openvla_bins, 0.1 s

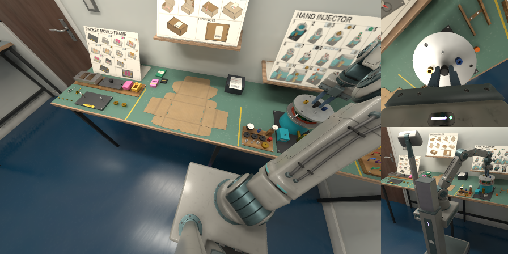R 607 -113 602, -1 53 85, 68 63 -39, 21. Base. Camera 635, 0 -53 -85

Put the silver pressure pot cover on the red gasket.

128 130 130 128 128 128 29 128 128 128
